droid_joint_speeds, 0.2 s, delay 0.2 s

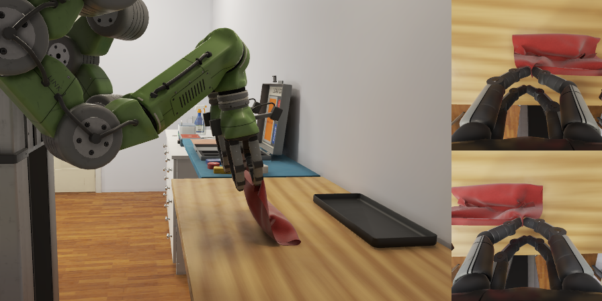R joints -29 -53 79 97 114 147 -123, 348 -76 119, 21 0 -98, -1 -100 0, 0, tips 18 -13 146, 18 1 146, -18 5 147, -18 -4 147. L joints -28 -53 79 98 115 147 -125, 350 84 120, 21 0 -98, -1 -100 0, 0, tips 19 14 146, 18 -1 145, -18 -4 147, -18 5 147. Torso joints 699. Base. Camera 162 -875 312, 17 97 -16, 99 -17 3

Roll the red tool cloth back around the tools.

[0.30, 0.80, -0.28, -0.68, 0.31, -0.23, -0.05, 1.00, 0.000, 0.000, 0.000, 0.000, 0.000, 0.000, 0.000, 0.000, 0.000, 0.000, 0.000, 0.000, 0.24, 0.83, -0.27, -0.74, 0.25, -0.23, -0.02, 1.00, 0.000, 0.000, 0.000, 0.000, 0.000, 0.000, 0.000, 0.000, 0.000, 0.000, 0.000, 0.000, 0.000, 0.000, 0.000, 0.00]
